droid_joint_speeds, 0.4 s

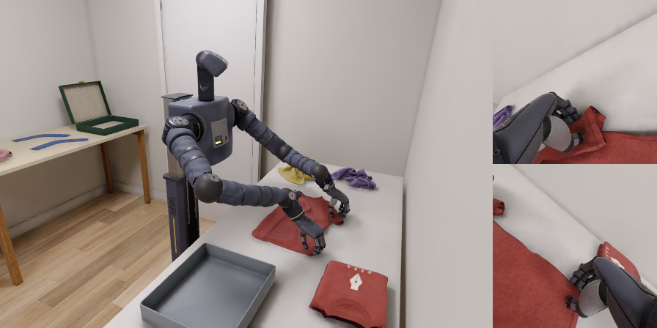R joints 69 35 -96 90 34 -54 72, 612 -137 17, 3 1 -100, 100 7 3, 22, tips 15 28 124, 21 66 125, 4 64 125, -12 65 122, -28 67 109. L joints 48 20 -55 77 15 -83 69, 641 146 18, -4 -2 -100, -90 -43 4, 21, tips 15 -29 124, 21 -64 125, 4 -65 125, -13 -66 121, -28 -67 109. Torso joints 706. Base. Camera 858 -1148 742, -43 82 -36, 88 47 2

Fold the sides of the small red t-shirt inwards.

[0.00, 0.02, 0.00, 0.04, -0.02, -0.02, 0.02, 0.90, -0.001, 0.011, 0.000, 0.000, -0.012, 0.000, 0.000, -0.014, 0.000, 0.000, -0.013, 0.000, 0.000, -0.014, 0.000, 0.02, 0.02, -0.05, 0.03, 0.03, -0.01, 0.04, 1.00, 0.008, -0.074, -0.031, -0.003, 0.039, -0.014, 0.000, 0.017, -0.009, 0.000, 0.012, 0.000, 0.000, 0.013, 0.000, 0.000, 0.000, 0.000, 0.000]
